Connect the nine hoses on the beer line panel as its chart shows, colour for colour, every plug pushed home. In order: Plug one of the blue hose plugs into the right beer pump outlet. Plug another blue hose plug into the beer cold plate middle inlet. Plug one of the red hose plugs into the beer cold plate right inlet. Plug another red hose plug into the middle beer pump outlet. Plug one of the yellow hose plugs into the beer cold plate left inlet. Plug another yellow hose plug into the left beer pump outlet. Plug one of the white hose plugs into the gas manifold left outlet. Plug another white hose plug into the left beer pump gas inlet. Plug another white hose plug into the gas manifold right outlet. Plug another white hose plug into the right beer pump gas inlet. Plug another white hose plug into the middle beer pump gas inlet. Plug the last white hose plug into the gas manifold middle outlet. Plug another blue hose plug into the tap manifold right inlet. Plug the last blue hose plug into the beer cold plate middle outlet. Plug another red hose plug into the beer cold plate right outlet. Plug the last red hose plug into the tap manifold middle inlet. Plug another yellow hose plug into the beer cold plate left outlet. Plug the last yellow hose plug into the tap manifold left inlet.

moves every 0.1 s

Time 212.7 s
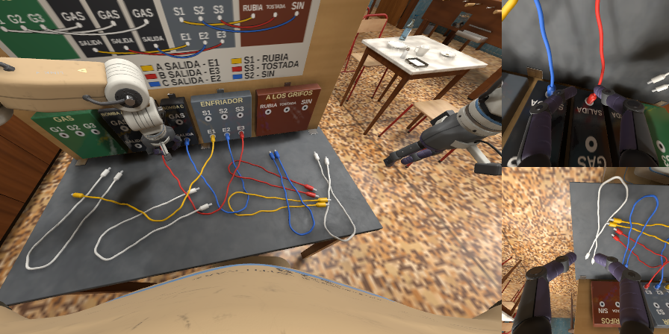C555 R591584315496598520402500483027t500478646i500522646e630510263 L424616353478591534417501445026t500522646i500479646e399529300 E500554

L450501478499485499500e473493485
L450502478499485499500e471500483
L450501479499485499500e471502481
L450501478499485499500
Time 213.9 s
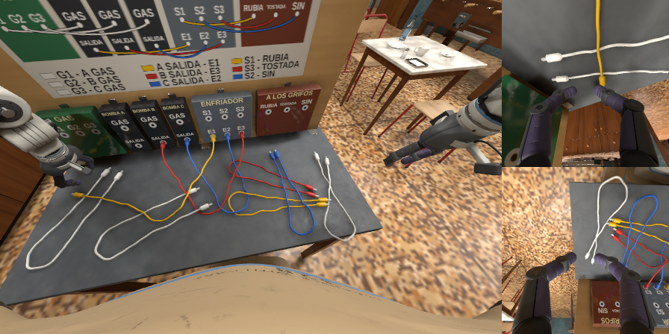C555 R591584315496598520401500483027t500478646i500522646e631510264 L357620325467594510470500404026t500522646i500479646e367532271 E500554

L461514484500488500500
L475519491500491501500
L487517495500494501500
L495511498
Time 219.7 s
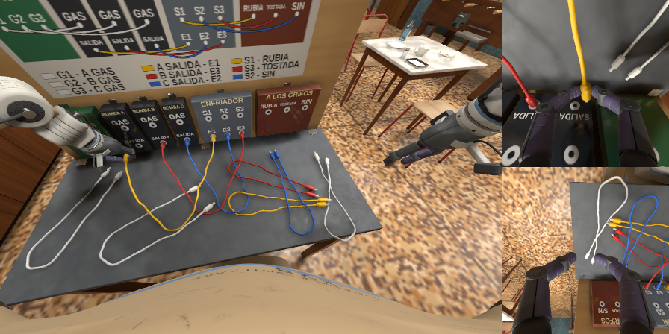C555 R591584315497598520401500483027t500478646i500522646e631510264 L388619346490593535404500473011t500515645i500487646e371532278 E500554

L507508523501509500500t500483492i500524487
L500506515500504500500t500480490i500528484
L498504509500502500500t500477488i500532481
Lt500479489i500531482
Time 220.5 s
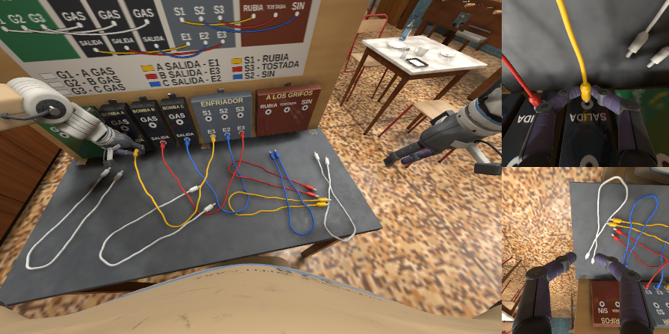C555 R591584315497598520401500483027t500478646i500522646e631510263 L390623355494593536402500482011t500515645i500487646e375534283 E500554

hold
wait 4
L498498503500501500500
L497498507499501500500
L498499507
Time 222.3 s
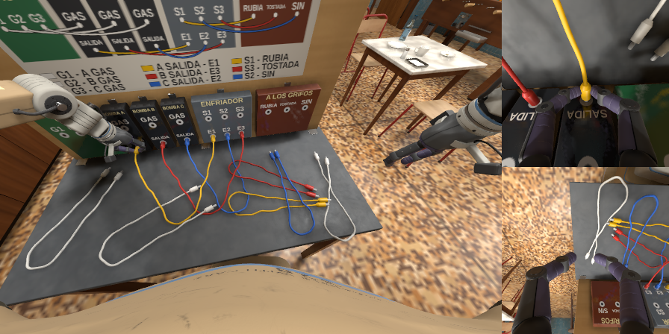C555 R591584315497598520401500483027t500478646i500522646e631510264 L389623359494593535401500483011t500515645i500487646e378535286 E500554

L499499501t500475486i500536477
L499499504t500473485i500539474
L499498505
L499498506
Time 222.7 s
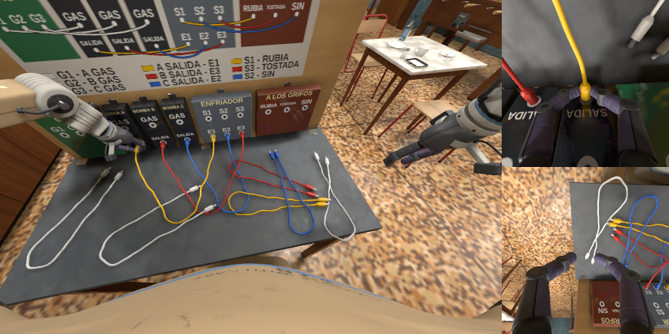C555 R591584315497598520401500483027t500478646i500522646e630510264 L388623360494593535401500483010t500514645i500487646e379535287 E500554

L498498507
L498498507
L498498508
L498498510
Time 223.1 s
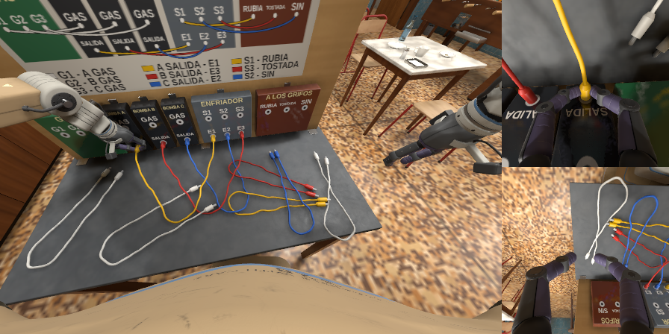C555 R591584315496598520401500483027t500478646i500522646e630510265 L388624362494594534401500483010t500514645i500487645e380535289 E500554

L498498511
L498498510
L498497507
L499497505
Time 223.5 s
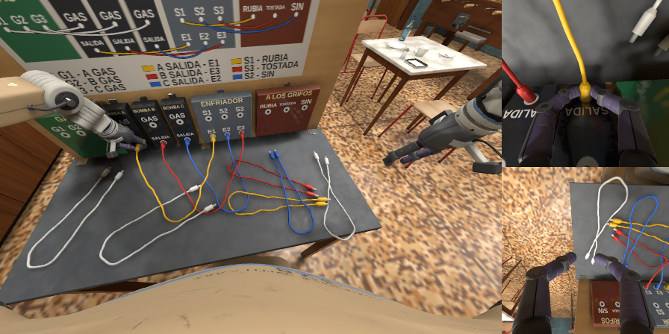C555 R591584316496598520401500483027t500478646i500522646e630510265 L388624363494594534401500483010t500513645i500487645e382536291 E500554

hold
hold
hold
L499497502t500480490i500531483
L500497500t500493497i500512495
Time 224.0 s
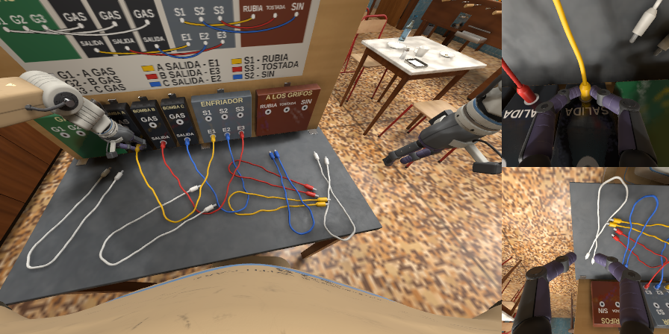C555 R591584316496598520401500483027t500478646i500522646e630510265 L388624362494594535401500483010t500514645i500487646e381536290 E500554

L500497500t500501500i500499500
L500496499t500503500i500497500
L501490494t500504500i500496500
L502485487t500506500i500494500
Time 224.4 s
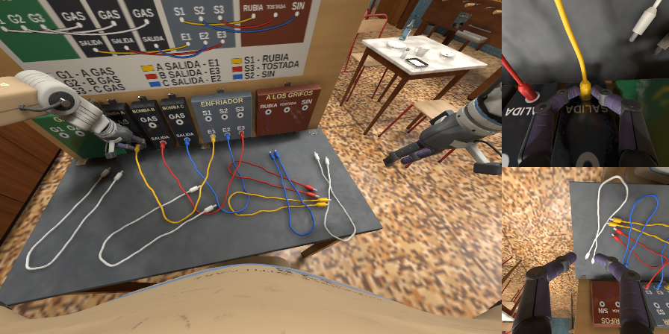C555 R591584315497598520401500483027t500478646i500522646e631510263 L388623362494593536402500483015t500516645i500485646e379535287 E500554

L502481484t500504501e492488491
L503481484t500503501e493487491
L502486489
L501493495
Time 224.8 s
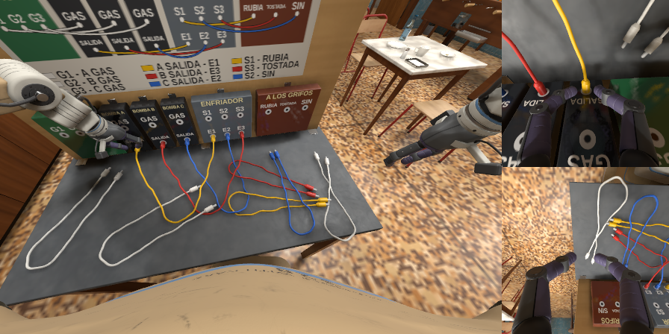C555 R591583315497598520401500483027t500478646i500522646e631510264 L389615356494593536401500483026t500522646i500479646e376530283 E500554

hold
hold
hold
hold
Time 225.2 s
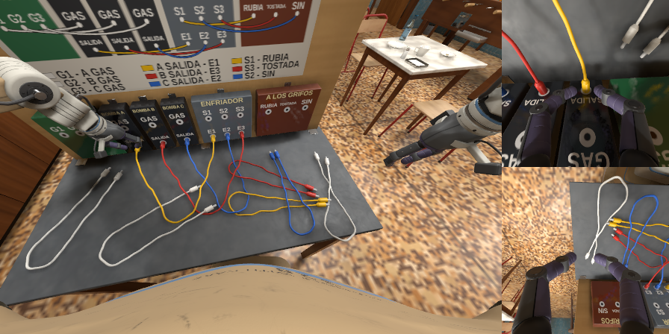C555 R591583315497598520401500483027t500478646i500522646e631510263 L389615356494593536401500483026t500522646i500479646e376530283 E500554

L491500495501503500500
L480501491501506500500
L468503486502509500500
L461504484503511500500
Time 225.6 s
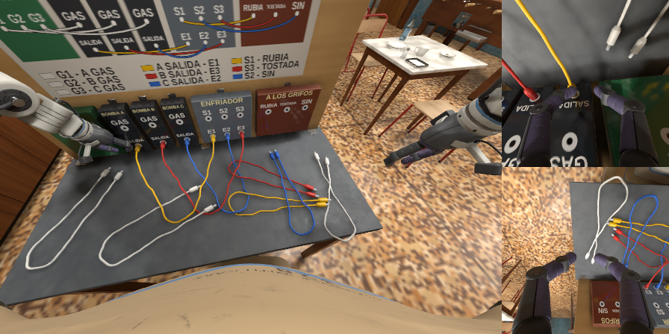C555 R591583315496598520401500483027t500478646i500522646e631510263 L380616352497593538400500492026t500522646i500479646e371531277 E500554

L455505482504512500500
L453506481504513500500
L454508482504513500500
L455511483504513500500
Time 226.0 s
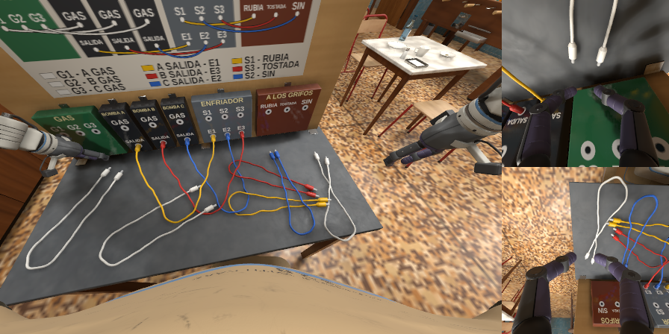C555 R591583315497598520401500483027t500478646i500522646e631510264 L360620345505590543401500511026t500522646i500479646e363535265 E500554

L466517488503510500500
L479521494502507500500
L492517499501504500500
L498511500
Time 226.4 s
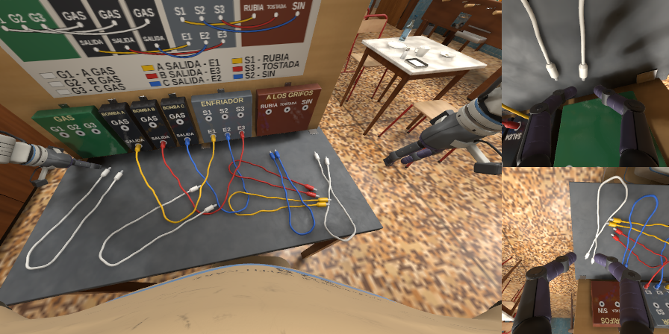C555 R591583315497598520401500483027t500478646i500522646e631510264 L352628343510589544402501521026t500522646i500479646e363539264 E500554

L501504500
hold
hold
L501498499
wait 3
L501498499
L502498499
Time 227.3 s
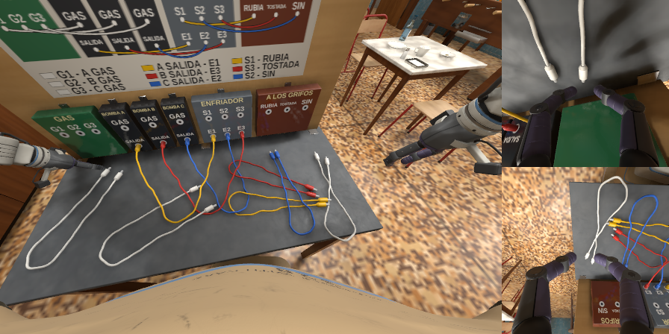C555 R591583315497598520401500483027t500478646i500522646e631510264 L352629343510589544402500520026t500522646i500479646e363540265 E500554

hold
hold
hold
L502506499501502500500
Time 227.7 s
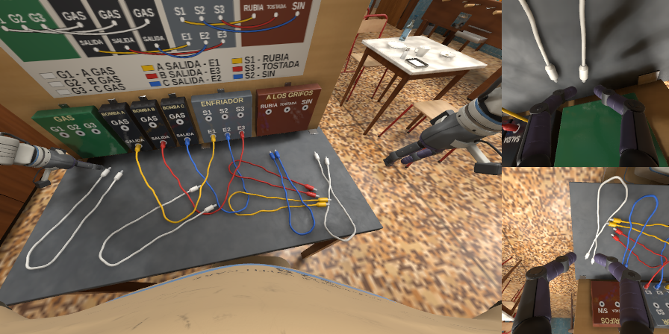C555 R591583315497598520401500483027t500478646i500522646e631510264 L353629343510589544402500521026t500522646i500479646e363540265 E500554

L503515498501504500500
L503521498500504500500
L502522500500503500500
L502516500
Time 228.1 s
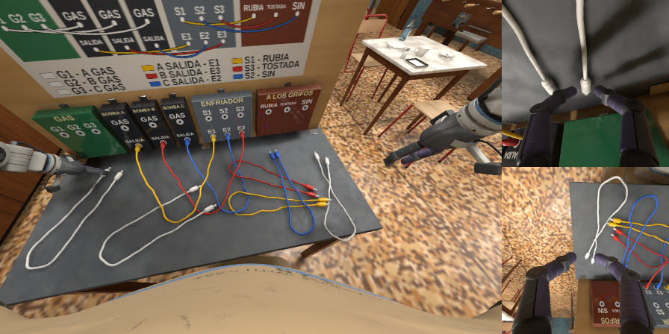C555 R591583315497598520401500483027t500478646i500522646e631510264 L354638343512589543403501526026t500522646i500479646e365544268 E500554

L501508500
L500502499501500501500
hold
L501500498
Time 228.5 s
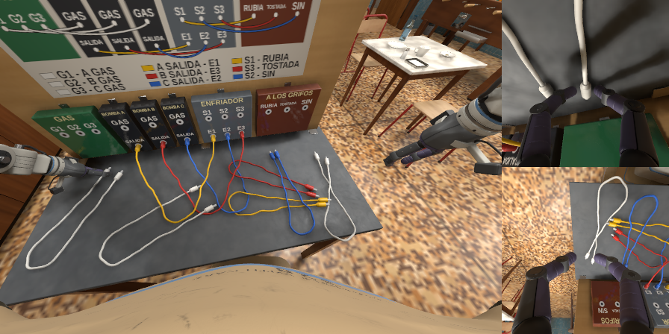C555 R591583315497598520401500483027t500478646i500522646e631510264 L354640344512589544403500526026t500522646i500479646e365546268 E500554

hold
Li500499501
hold
Lt500496501i500504501
L500500498t500496500
Lt500495500i500505500
